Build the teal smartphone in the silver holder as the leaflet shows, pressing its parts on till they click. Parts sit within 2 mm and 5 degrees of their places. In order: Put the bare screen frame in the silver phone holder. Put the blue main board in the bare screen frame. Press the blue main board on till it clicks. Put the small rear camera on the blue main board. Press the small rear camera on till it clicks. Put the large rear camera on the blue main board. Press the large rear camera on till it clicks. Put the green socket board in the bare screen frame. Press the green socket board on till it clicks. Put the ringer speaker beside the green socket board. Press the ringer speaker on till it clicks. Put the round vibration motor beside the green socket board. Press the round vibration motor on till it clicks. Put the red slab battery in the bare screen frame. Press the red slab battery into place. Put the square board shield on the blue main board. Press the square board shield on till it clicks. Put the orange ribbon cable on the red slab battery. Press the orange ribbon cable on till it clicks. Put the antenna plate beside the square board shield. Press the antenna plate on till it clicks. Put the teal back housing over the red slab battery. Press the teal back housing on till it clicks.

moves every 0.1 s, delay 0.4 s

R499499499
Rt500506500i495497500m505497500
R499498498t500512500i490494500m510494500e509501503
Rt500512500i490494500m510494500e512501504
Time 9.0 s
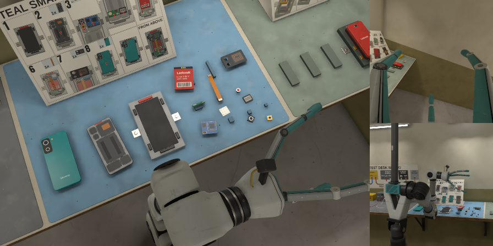C569 R570655295590515541539518409175t500404700i583548700m417548700e491732273

R499498498t500511500i491495500m509495500
Rt500511500i490495500m510495500
Rt500511500i490495500m510495500
Rt500511500i491495500m509495500
Rt500511500i491494500m509494500
Rt500511500i491494500m509494500
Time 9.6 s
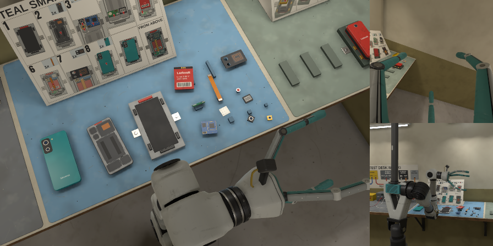C569 R570655295590515541539518409148t500420700i570540700m430540700e494732274

Rt500511500i490494500m510494500
Rt500511500i490495500m510494500
Rt500511500i490494500m510494500
Rt500511500i490494500m510494500
Rt500512500i490494500m510494500
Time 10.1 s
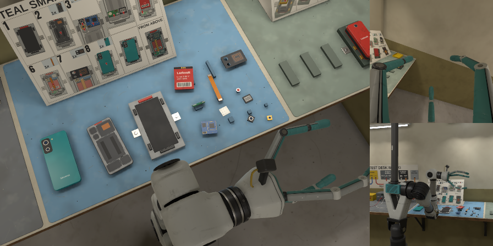C569 R570655295590515541539518409112t500438700i555531700m445531700e494732274

Rt500501500i499499500m501500500
Rt500515498i481489497m519489497
Rt500503500i497499500m503499500
Rt500502500i498499500m502499500
Rt500496501i505503501m495503501
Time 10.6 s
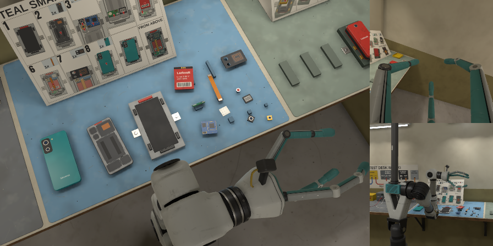C569 R570655295590515541539518409076t500457700i539522700m461522700e494732274

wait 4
R498498498
R498497498
hold
hold
hold
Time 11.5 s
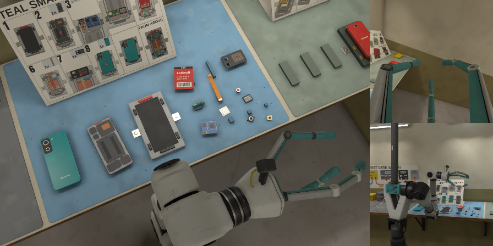C569 R570655295590515541539518409066t500460700i534520699m466520699e494732274

R499498498
R499493497e486495493
R499485496501500500500e473485485
R499476496e464474479
R498468497e464465479
R499466498e469463481
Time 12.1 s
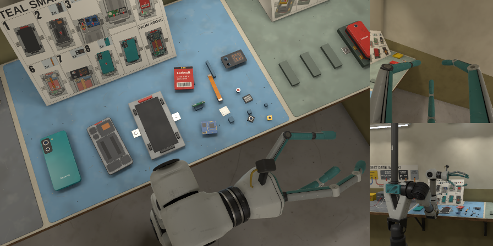C569 R570655295590515541539518409066t500460700i534520699m466520699e494731274

R499468499e478465483
R499470499e488470486
R499472500e495473488
R499472500e500475491
R499476500e502479489
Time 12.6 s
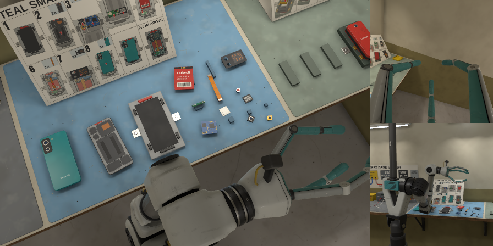C569 R570644294590515541539519410066t500460700i534520699m466520699e481720268

R499483500e504486488
hold
hold
hold
R498498499
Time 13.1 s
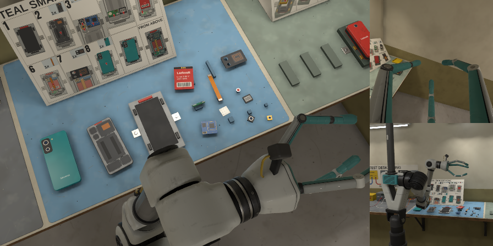C569 R570633295590515541539518410066t500460700i534520699m466520699e478708263

hold
hold
hold
Re512503506
Re524506511
Re532508514
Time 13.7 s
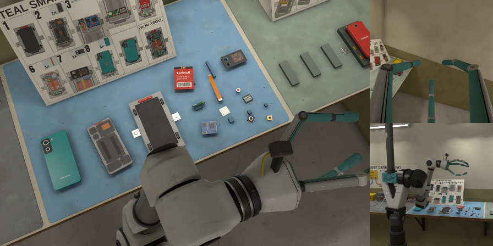C569 R570632295590515541539518410066t500460700i534520699m466520699e479707260

R500499499499500500500
Re516503507
hold
hold
hold
hold
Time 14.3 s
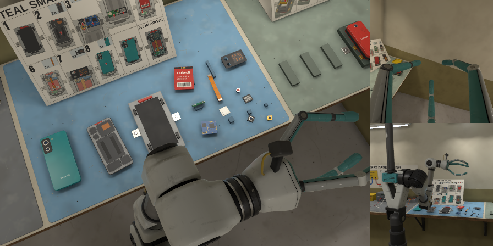C569 R570632295590515541539518410066t500460700i534520699m466520699e486709264

B504495508
B512485523
B522474540
B529465553
B534461560
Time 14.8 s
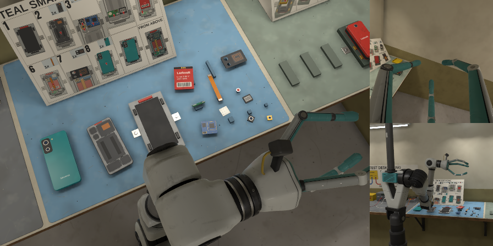C569 R570632295590515541539518409066t500460700i534520699m466520699e488709265

B534461561
B531466555
B524474543
B514485527
hold
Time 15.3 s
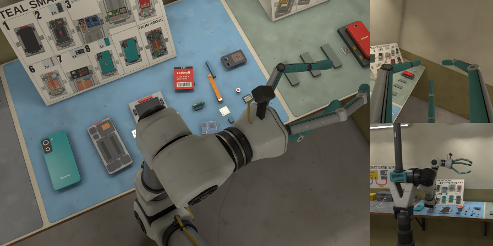C569 R564632322582515555552517416066t500460700i534520699m466520699e488709280

hold
hold
hold
hold
hold
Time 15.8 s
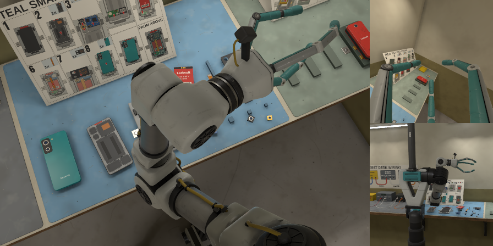C569 R556633346574515565563518424066t500460700i534520699m466520699e485709293

hold
hold
hold
hold
hold
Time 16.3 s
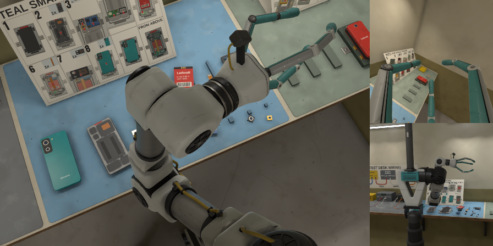C569 R555632345574515565563517424066t500460700i534520699m466520699e486709293

R497499501500499500500
R491499505501496499500
R483499510501492499500e504505497
R473500516501488499500e506507496
R463501522501484498500e507509495
R452503527501480498500e507512492
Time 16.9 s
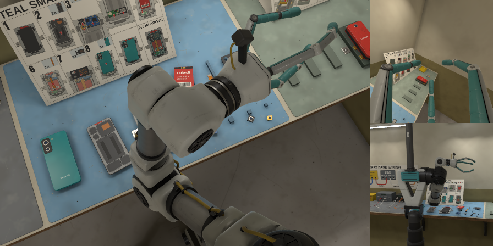C569 R555632346574515566563518425066t500460700i534520699m466520699e486709293

R439506530500476497500e508514490
R425511530499471497500e510515487
R411517528497467496500e512517485
R397525523495463496500e514519483
R383535514492460495500e515520480
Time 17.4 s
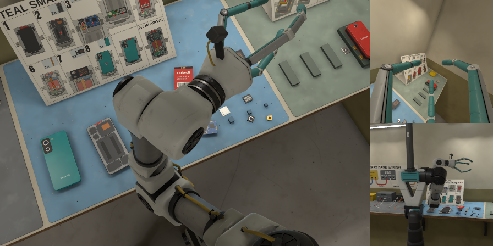C569 R541633355560512579577517439066t500460700i534520699m466520699e487712291

R371547502489457494500e516521478
R362560485485454493500e518522475
R358571468483452491500e520521476
R363576454482451488500e521518481
R374572448484451485500e521513492
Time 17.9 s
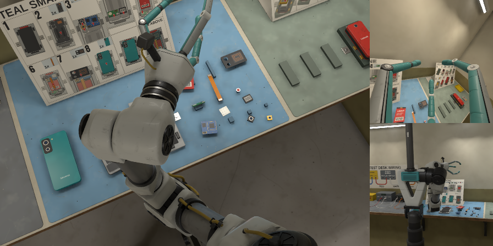C569 R499643366518516597598509481066t500460700i534520699m466520699e492719284

R390562452488453482500e520506507
R406550460493454480500e519499522
R420541469498455479500e518493534
R432536474500456479500e519489541
R442535476501457480500e519485545
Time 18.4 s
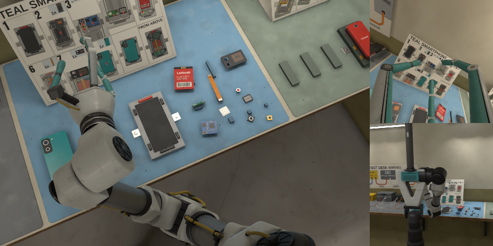C569 R440672351462538584590496543066t500460700i534520699m466520699e500727276

R452536475500458481500e520482545
R462537474500459482500e521480545
R472536473500459481500e522476546
R481534472503457480500e522469550
R492532473509454477500e521460555
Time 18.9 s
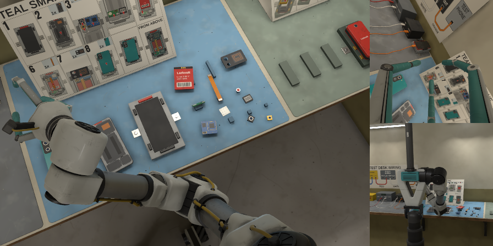C569 R408691336435556551545476586066t500460700i534520699m466520699e507724288

R503529479515452474500e521452558
R515526487519452473500e520445557
R525524497520454473500e519441552
R533522505518457473500e520440546
R538519511515461474500e520441540
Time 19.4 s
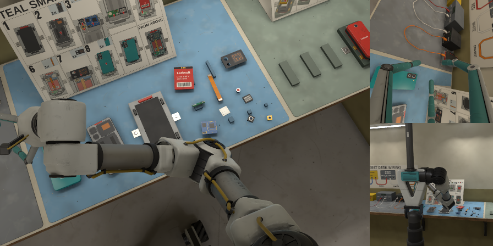C569 R399708323435575515482466592066t500460700i534520699m466520699e515714307

R542516516511465476500e520443535
R545512518508469477500e521446529
R546509520506473479500e520450524
R544505519504476481500e519454519
R541502518502479483500e518458515
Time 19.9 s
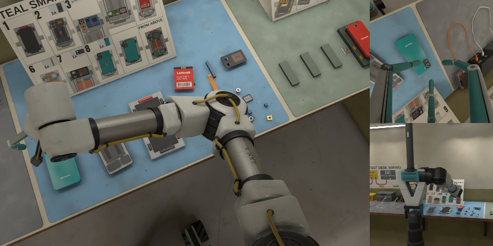C569 R412719323461592505422464551066t500460700i534520699m466520699e522691328

R538499517500482485500e516462512
R534498515499486488500e515467509
R530497512499488490500e514473507
R524496509499491492500e511478505
R519496507499493494500e508484503
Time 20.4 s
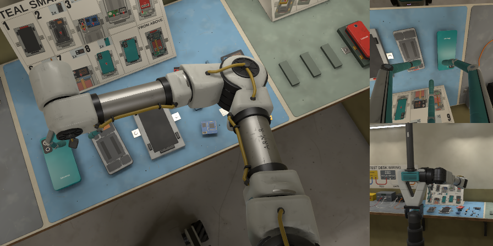C569 R431723331486599503402486516066t500460700i534520699m466520699e530671338

R512497504499496496500e506489502
R507498502
R503499500500499498500
hold
hold
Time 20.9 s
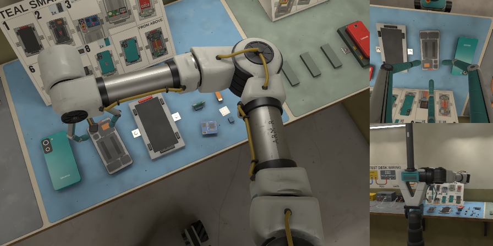C569 R443722336498600500400498501066t500460700i534520699m466520699e535660341

R499499498500500500500
hold
hold
hold
hold
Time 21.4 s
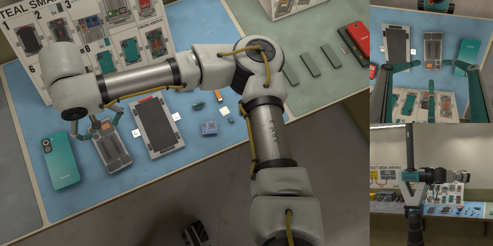C569 R445722336500600500400500500066t500460700i534520699m466520699e536658341

hold
hold
hold
R500499499
hold
R500499500
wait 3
R500500498
R500504498
R499511497
R499522496
R498532495
R498539494
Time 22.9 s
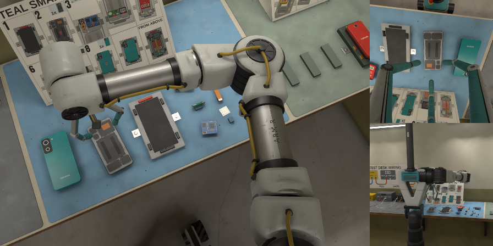C569 R445722337500600500400500500066t500460700i534520699m466520699e536659341

R498540493
R499534494
R499525496
R499516498
R499510498
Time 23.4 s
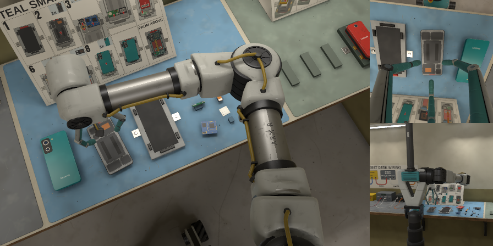C569 R444733335500600500400500500066t500460700i534520699m466520699e536664340

R499505499
hold
hold
R500501499
R500500499t500503499i498499500m502499500
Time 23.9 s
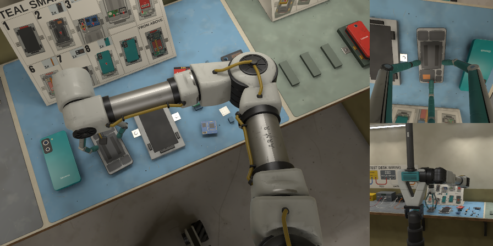C569 R444742334500600500400500500066t500460700i534520699m466520699e536669339

Rt500505500i496498500m504498500
Rt500505500
Rt500504500i496498500m504498500
Rt500505500i496498500m504498500
Rt500501500m504498500
Rt500504499i495497499m504498499
Rt500507498i491494498m507496498
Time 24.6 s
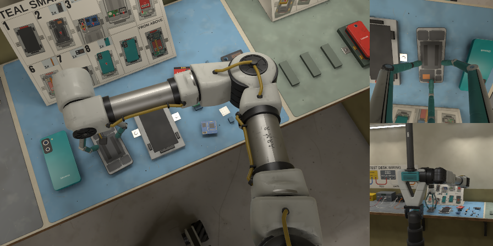C569 R444742334500600500400500500060t500464699i532518699m468518699e536670339

hold
hold
R500497499
R500493499
R501487500
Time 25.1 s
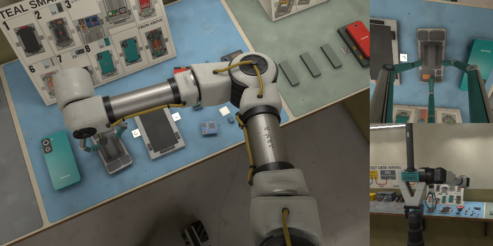C569 R444742334500600500400500500055t500465699i531519699m474515698e536670339

R504483501
R515484507501502500500
R529488513500503500500e531490502
R543493520500504500500
R551496524500504500500
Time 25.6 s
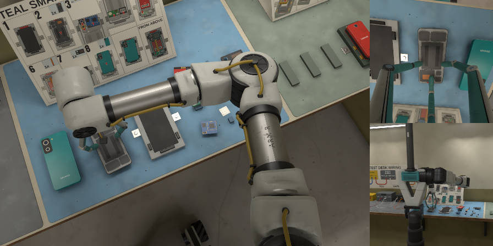C569 R444741334500600500400500500051t500466699i530521699m478513697e536669339

R555498526500504500500
R555499526500504500500
R551500524500504500500
R544502520500504499500
R530506513
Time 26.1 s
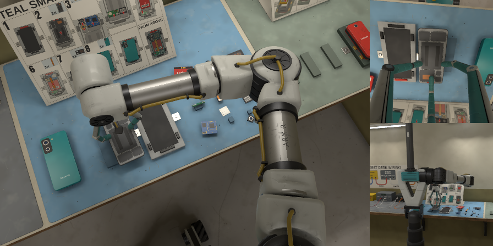C569 R456737341500600500400500504051t500466699i530521699m478513697e548665340

R515509506
R505508502
hold
hold
hold
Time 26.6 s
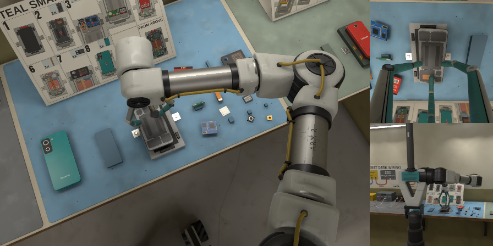C569 R476738351499600500400499509051t500466699i530521699m478513697e567664336

hold
hold
hold
R499498498500500501500
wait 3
R500500498500499500500
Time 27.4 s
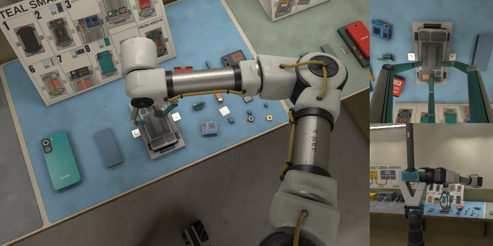C569 R477740352500600500400500510051t500466699i530521699m478513697e568665336

R500501498500498500500
R500502497501497501500
R500503496501497501500
R500504497
R499504498
hold
